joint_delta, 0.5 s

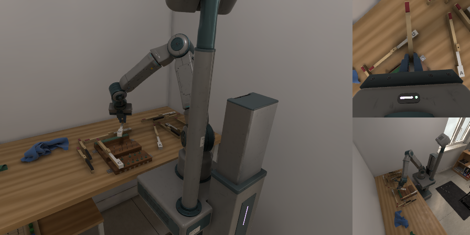R joints 25 32 57 119 107 -53 -69, 545 92 125, 40 -26 -88, -56 -83 -1, 12. Torso joints 450. Base. Camera -475 560 649, 70 -58 -41, -62 -78 5

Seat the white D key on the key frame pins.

R512434590628463584465488
